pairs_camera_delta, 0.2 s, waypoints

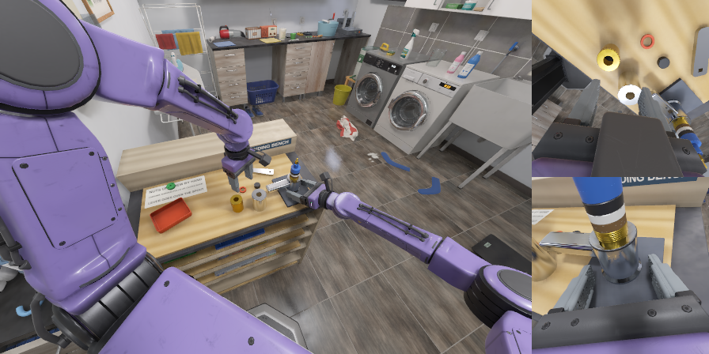R 127 46 727, -63 -23 74, 73 -51 46, 78. L -79 15 598, 0 67 74, 58 -60 54, 58. Base. Head 26 48. Camera 610, 0 -67 -74

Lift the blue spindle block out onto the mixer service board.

R: position x=+1 y=+11 z=+13 rotation rx=-1.4 ry=+0.9 rz=-1.1 | L: position x=+53 y=-51 z=-17 rotation rx=-0.5 ry=+4.2 rz=+5.0 | base forward=+0 left=+0 turn_left=+0.0
